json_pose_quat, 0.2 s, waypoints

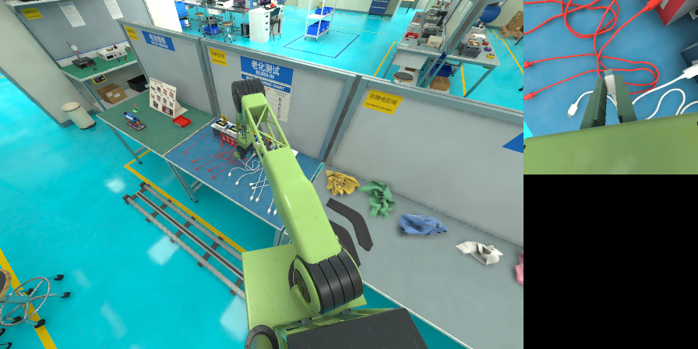R 991 203 73, 43 25 -87, 49 -87 -1, 15. Base. Head -10 52. Camera 14 182 1088, 61 -11 -79, -17 -99 0
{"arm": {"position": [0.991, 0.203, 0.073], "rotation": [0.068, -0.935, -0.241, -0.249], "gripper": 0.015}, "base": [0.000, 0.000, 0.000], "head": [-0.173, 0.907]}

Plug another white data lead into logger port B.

{"arm": {"position": [1.000, 0.185, 0.071], "rotation": [0.047, -0.952, -0.163, -0.254], "gripper": 0.000}}
